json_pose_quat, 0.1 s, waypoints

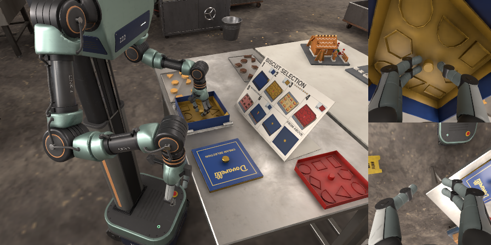R 402 -340 185, 0 0 -100, 0 100 0, 50, tips 0 -34 145, 12 33 146, -12 33 146. L 284 241 28, 2 2 -100, -92 38 -1, 30, tips 0 24 145, 12 -23 146, -12 -24 147. Base. Camera 597 -725 822, -29 70 -65, 93 36 -4
{"right": {"position": [0.402, -0.340, 0.185], "rotation": [0.001, 0.000, -1.000, 0.000], "gripper": 0.050, "thumb": [0.000, -0.034, 0.145], "index": [0.012, 0.033, 0.146], "middle": [-0.012, 0.033, 0.146]}, "left": {"position": [0.284, 0.241, 0.028], "rotation": [0.012, -0.556, 0.831, 0.003], "gripper": 0.030, "thumb": [0.000, 0.024, 0.145], "index": [0.012, -0.023, 0.146], "middle": [-0.012, -0.024, 0.147]}, "base": [0.000, 0.000, 0.000]}

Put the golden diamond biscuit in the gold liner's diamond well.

{"right": {"position": [0.403, -0.340, 0.185], "gripper": 0.049}, "left": {"position": [0.284, 0.240, 0.028], "gripper": 0.034, "thumb": [0.000, 0.026, 0.145], "index": [0.012, -0.025, 0.146], "middle": [-0.012, -0.026, 0.147]}, "base": [0.000, 0.000, -0.001]}
